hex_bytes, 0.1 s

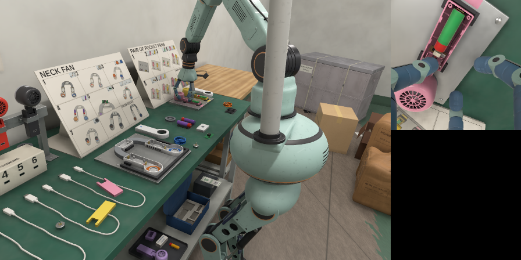R -8 466 1329, 0 100 0, -43 0 -90, 48, tips 0 -31 146, 28 16 146, -28 16 146. Base. Camera 1315, 4 44 90, 100 -8 0

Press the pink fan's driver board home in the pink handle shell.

800800800800800800B6480080080080080080080D7F9800800800800
